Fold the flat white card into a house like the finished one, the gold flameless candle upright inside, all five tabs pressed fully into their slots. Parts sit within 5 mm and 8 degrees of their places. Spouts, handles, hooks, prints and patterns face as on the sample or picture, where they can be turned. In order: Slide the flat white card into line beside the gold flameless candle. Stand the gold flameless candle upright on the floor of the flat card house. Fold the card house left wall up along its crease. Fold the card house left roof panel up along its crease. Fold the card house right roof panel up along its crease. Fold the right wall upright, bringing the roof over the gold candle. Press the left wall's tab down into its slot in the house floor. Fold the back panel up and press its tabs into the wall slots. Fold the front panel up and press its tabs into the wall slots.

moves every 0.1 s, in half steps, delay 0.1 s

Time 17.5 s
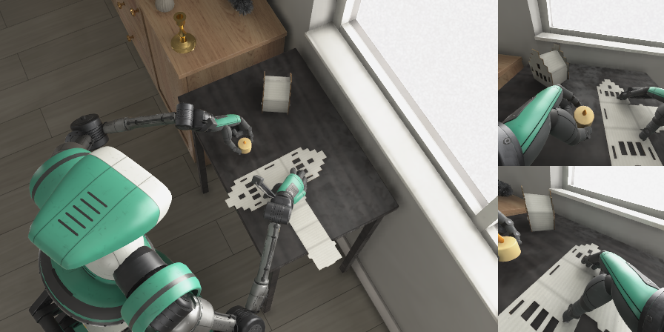C564 R529903428477589541577491563096t516487623i521606624m504606625r487607621l472604602e502904319 L506891456548574454431500428024t515481624i515430625m506455563r490457556l478458551e387891466

R468504467r499495502 L531500462500512500500
R491494489498498501500 L531500462500512500500
R506474492500492506500 L531500462500512500500
R512452471502488514500t501501500r500498501 L531498465499512498500
R515450441503486521500t502500500r501503499 L531498462499512498500
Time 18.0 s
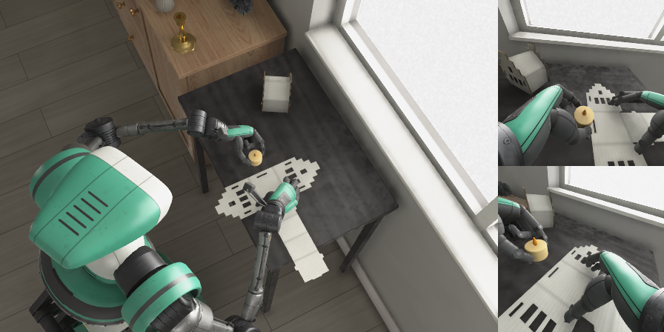C564 R527898421472587540577495564096t513488623i521606624m504606625r487603623l472604602e503903315 L514891446543574448423500436024t515481624i515430625m506455563r490457556l478458551e397892464

R518470415503486521500r501504499 L529498461500512500500
R521484399503486521500 L529500461500512500500
R519490395504486523500r500502499 L529500461500512500500
R521490396504486523500 L529502464500512500500
R524490397503486521500e479496458 L528506465500512500500
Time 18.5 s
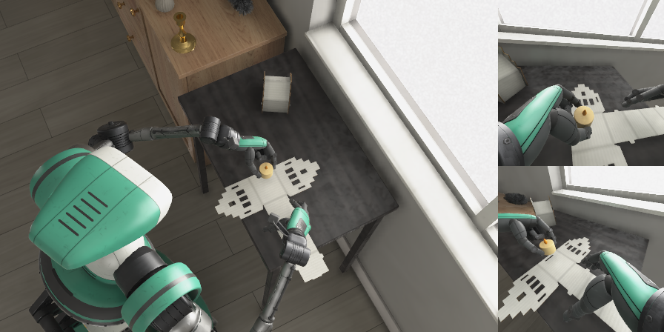C564 R532893395450578539568507573096t515488623i521606624m504606625r487607622l472604602e500900298 L522891435536574444416499446024t515481624i515430625m506455563r490457556l478458551e407892461

R522490395503486521500 L522514473502512499500
R522490395503486521500 L514524482500512500500
R522492401503486521500 L506528492499510498500
R520492411503488519500 L502526499499508498500
R514494434501492513500 L500520500
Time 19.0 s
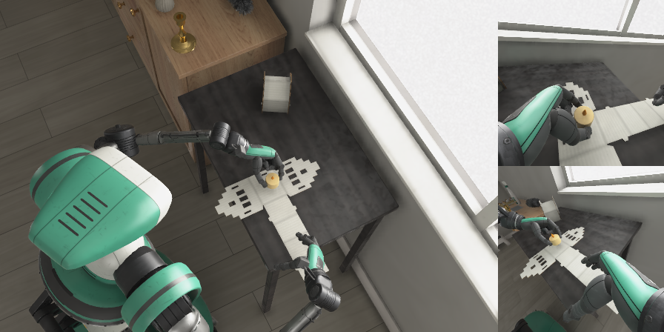C564 R537890368432565535556515581096t515488623i521606624m504606625r487607621l472604602e497898291 L526897431530574440411500455024t515481624i515430625m506455563r490457556l478458551e410893459

R508498469 L500508500500502500500
hold
R498500501498498501500
L498500501
hold
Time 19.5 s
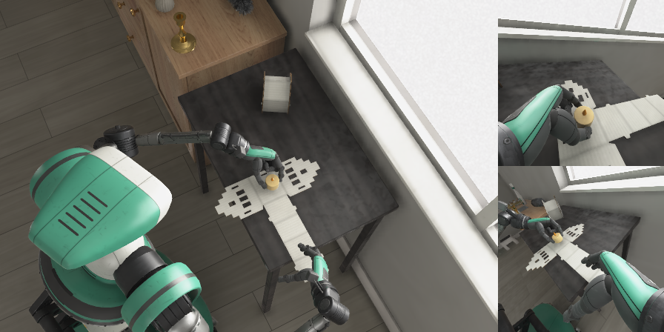C564 R538889364430563533554517582096t515488623i521606624m504606625r487607621l472604602e498897290 L526899431530574440410500455024t515481624i515430625m506455563r490457556l478458551e410893459

hold
Lt502485497i501513497
L499498498
hold
hold
hold
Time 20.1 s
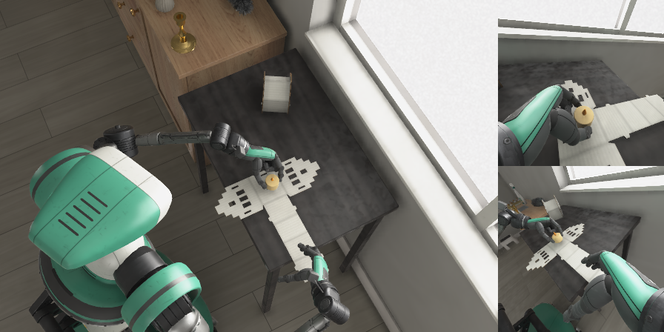C564 R538889364430563533554518582096t515488623i521606624m504606625r487607621l472604602e498897290 L526898431530574440410500455023t515480624i515430625m506455563r490457556l478458551e409893459

L495510497e491500505
L489520494
R499500498 L488520495
L492514497
R500500500
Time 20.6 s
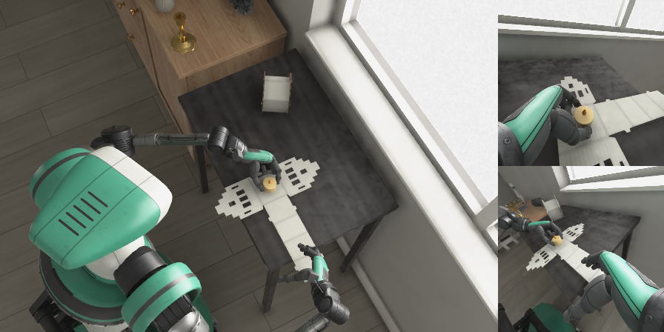C564 R538890364430563533554518582096t515488623i521606624m504606625r487607621l472604602e497897290 L524902430530574440410500455023t515480624i515430625m506455562r490457556l478458551e407894459

L499502498
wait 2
Lt500489498i501510498
Lt500496500i500504500
Lt500501500i500499500
Lt500501500i500499500
Lt500502500i500498500
Lt500502500i500498500
Lt500506500i500493500m500501502r500501501l500501501
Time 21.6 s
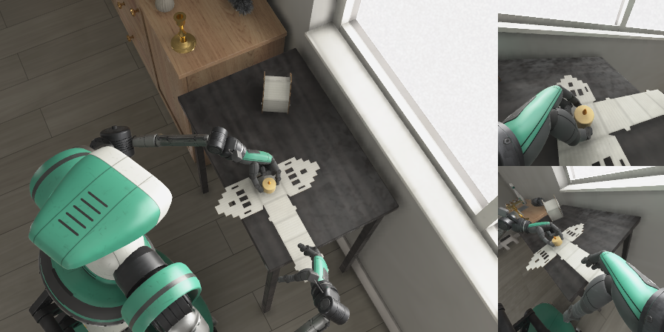C564 R538890364430563533554518582096t515488623i521606624m504606625r487607621l472604602e498897290 L524903429530574440410500455027t516483624i515427625m506455563r490457556l478458551e406895459

Lt499511500i500488500m500501505r500501502
Lt499512500i500487500m500501506r500502506l501502505
Lt500508500m500500506r500501504l500501504
Lt500503500m500500506r500503504l501501506
Lm500501505r500502503
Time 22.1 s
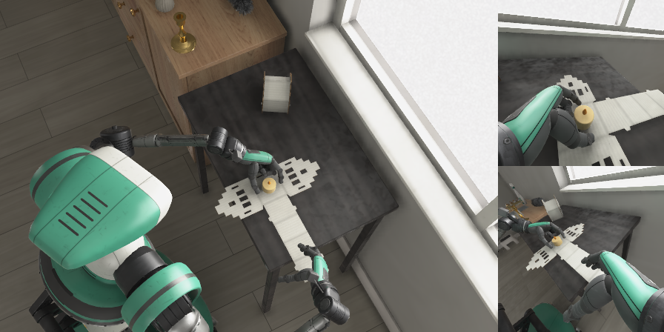C564 R538890364430563533554518582096t515488623i521606624m504606625r487607621l472604602e498897290 L524903429530574440410500455046t515495624i515413625m506456569r490459561l478460555e406895459

Lr500501503l501501504
Lm500500502r500500502l500500502
L498496504l500500501
L492482515r500499501
L487468525503500500500r500499501
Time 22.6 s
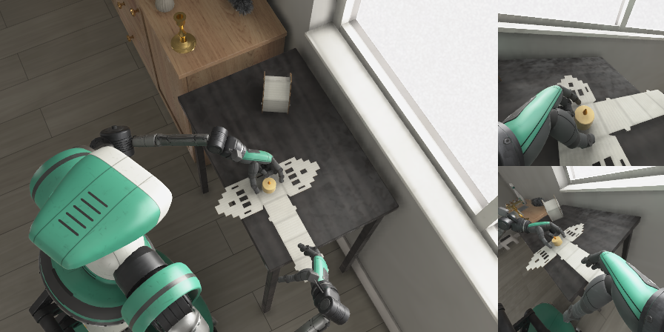C564 R538890364430563533554518582096t515488623i521606624m504606625r487607621l472604602e498897290 L523901431530574440411500455046t515495624i515412625m506456574r490461564l479461559e406894460

L489460518510506499500r500499501
L494464502517512498500r500500501
L504476483526516499500r500500501
L510490469531518499500
L514498461531520499500
